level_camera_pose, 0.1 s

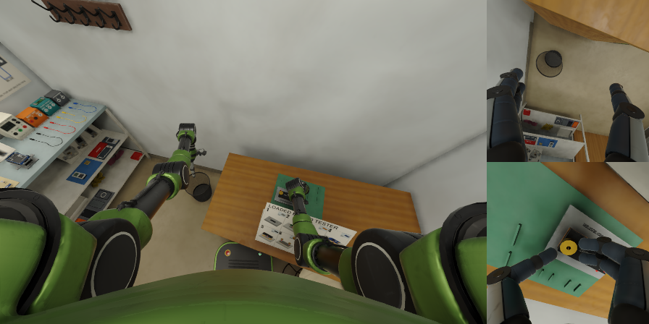R 333 1010 346, 0 100 -1, -95 -1 -30, 29, tips 0 -23 130, 12 23 131, -12 22 130. L -287 858 502, 0 100 0, -3 0 -100, 126, tips 0 75 145, 12 -74 147, -12 -74 147. Base. Camera 1062, 0 86 52, 100 0 0
R583752337500600499405499470029t500500500i500500500m500500500 L428714376500600500497500400126t500500500i500500500m500500500 B500500500

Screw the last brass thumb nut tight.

R583753337499600500410500457029t500500499
